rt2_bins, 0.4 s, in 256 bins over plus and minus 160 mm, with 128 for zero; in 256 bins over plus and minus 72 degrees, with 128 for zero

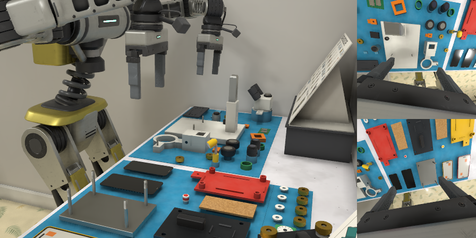R 380 -300 1037, 0 0 -100, 0 -100 0, 110. L 362 213 987, -2 -14 -99, -16 -98 14, 110. Base. Camera 723 -1021 1211, -34 89 -30, 93 36 1

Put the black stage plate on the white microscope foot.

0 128 128 128 128 128 128 0 128 178 102 137 127 140 0 128 128 128
